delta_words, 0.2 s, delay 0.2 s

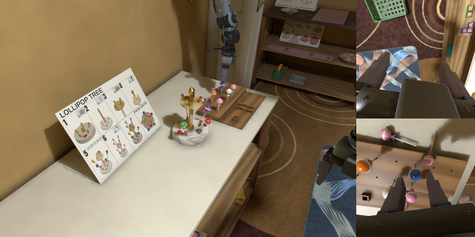R 238 678 1354, -6 100 3, 19 -2 98, 40. L 377 506 445, 0 100 0, -68 0 73, 94. Base. Camera 814, 0 57 82, 100 -1 0

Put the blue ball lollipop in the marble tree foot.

R left 2 down 22 near 1 tipaway 1 cw 1 L right 0 B500500500
